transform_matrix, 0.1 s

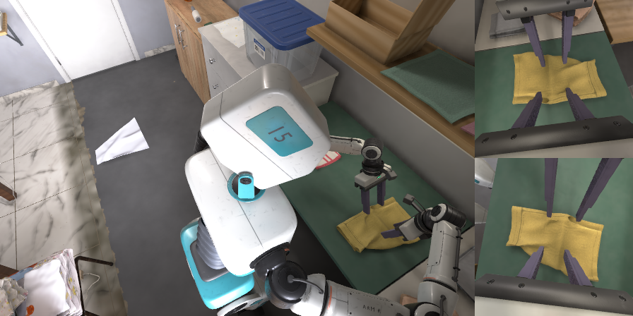R 544 -233 501, 1 23 -97, 100 4 2, 52. L 551 -130 507, 3 -47 -88, -100 -4 -1, 62. Base. Camera -81 -307 1452, 23 54 -81, 90 -44 -4
right matrix: -0.045 0.999 0.005 0.544 0.972 0.043 0.229 -0.233 0.229 0.015 -0.973 0.501; gripper: 0.052
left matrix: 0.036 -0.999 0.027 0.551 -0.883 -0.044 -0.468 -0.130 0.469 -0.006 -0.883 0.507; gripper: 0.062
base: 0.000 0.000 0.000

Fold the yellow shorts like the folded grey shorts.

right matrix: -0.048 0.998 0.028 0.518 0.983 0.042 0.179 -0.221 0.177 0.037 -0.984 0.508; gripper: 0.050
left matrix: 0.036 -0.999 0.022 0.543 -0.882 -0.042 -0.470 -0.103 0.470 -0.002 -0.882 0.520
